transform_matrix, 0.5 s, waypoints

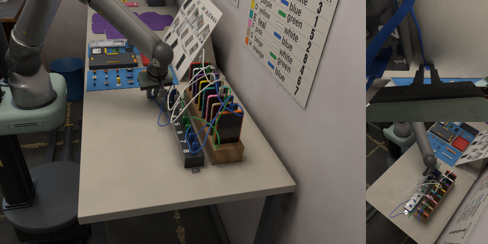R 471 -150 15, -7 47 -88, -99 -16 -1, 15. Base. Camera 335 -1148 621, 20 78 -59, 97 -22 4
matrix: 0.147 -0.987 -0.070 0.471 -0.870 -0.163 0.466 -0.150 -0.471 -0.008 -0.882 0.015; gripper: 0.015
base: 0.000 0.000 0.000

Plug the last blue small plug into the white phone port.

matrix: 0.017 -1.000 -0.019 0.444 -0.649 -0.026 0.760 -0.158 -0.760 0.000 -0.649 0.016
